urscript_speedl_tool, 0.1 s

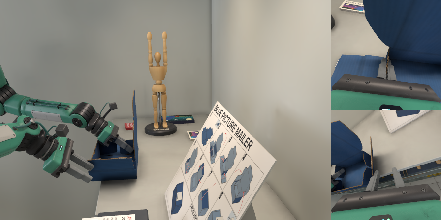R -232 423 968, 70 66 26, 3 34 -94, 36. L -145 473 1280, 77 64 1, 1 0 -100, 2. Base. Camera 1266, -1 25 97, 100 3 0

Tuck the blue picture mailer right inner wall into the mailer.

speedl(in_tool([0.034, 0.153, -0.012, 0.01, -0.01, 0.08]), a=5) # right
rq_move(172) # right
speedl(in_tool([0.000, 0.000, 0.000, 0.00, 0.00, 0.00]), a=5) # left
rq_move(255) # left
set_base([0.000, 0.000, 0.00])
